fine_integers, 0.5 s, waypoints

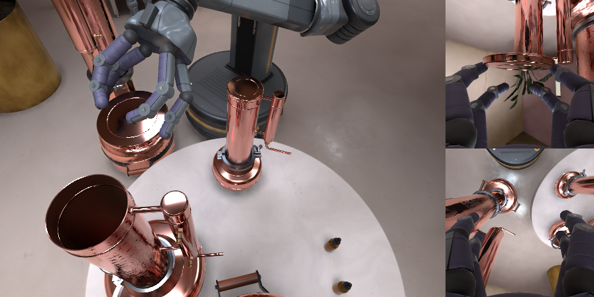R 534 24 572, 0 0 -100, 0 100 0, 151, tips 22 -87 176, 22 87 176, -22 87 176, -22 -87 176. L 779 405 605, 83 19 -52, -22 98 0, 118, tips 22 66 176, 22 -71 175, -22 -31 174, -22 31 174. Camera 891 714 921, -42 -38 -82, -68 74 1
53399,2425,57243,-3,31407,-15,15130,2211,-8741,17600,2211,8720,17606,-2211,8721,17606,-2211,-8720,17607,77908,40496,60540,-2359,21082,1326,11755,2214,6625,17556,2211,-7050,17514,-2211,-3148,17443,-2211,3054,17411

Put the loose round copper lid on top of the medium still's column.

53432,2462,57320,-4,31411,-5,15130,2211,-8739,17601,2211,8718,17607,-2211,8718,17607,-2211,-8719,17607,88241,45834,62157,-2877,21010,1609,10275,2214,5034,17601,2611,-4351,17614,-2211,-3114,17435,-2211,3021,17402
